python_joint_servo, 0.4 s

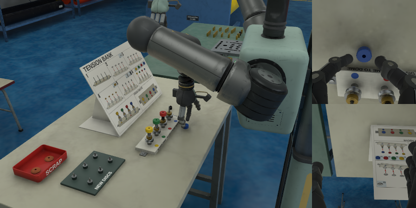R joints -26 147 27 84 -82 50 25, 528 -400 304, 0 0 -100, 0 100 0, 126, tips 0 -75 145, 23 74 147, 0 74 147, -23 74 147. L joints 111 -5 -105 115 -65 11 113, 330 -90 36, 0 -3 -100, 11 99 -3, 33, tips 0 26 145, 23 -100 131, 0 -25 146, -23 -100 131. Torso joints 670. Base. Camera 89 1028 701, 27 -84 -46, -95 -30 -1
right.servo_j([-0.456, 2.557, 0.473, 1.467, -1.433, 0.866, 0.432])
right.gripper.move(0.126)
right.move_thumb(0.000, -0.075, 0.145)
right.move_index(0.023, 0.074, 0.147)
right.move_middle(0.000, 0.074, 0.147)
right.move_ring(-0.023, 0.074, 0.147)
left.servo_j([1.937, -0.080, -1.834, 2.013, -1.126, 0.195, 1.979])
left.gripper.move(0.033)
left.move_thumb(0.000, 0.026, 0.145)
left.move_index(0.023, -0.100, 0.131)
left.move_middle(0.000, -0.025, 0.146)
left.move_ring(-0.023, -0.100, 0.131)
torso.move(0.670)
base.move(0.000, 0.000, 0.000)

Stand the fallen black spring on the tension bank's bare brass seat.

right.servo_j([-0.457, 2.557, 0.472, 1.466, -1.433, 0.867, 0.432])
left.servo_j([1.958, -0.071, -1.807, 2.015, -1.140, 0.226, 1.980])
left.gripper.move(0.034)
left.move_index(0.023, -0.102, 0.130)
left.move_ring(-0.023, -0.102, 0.130)
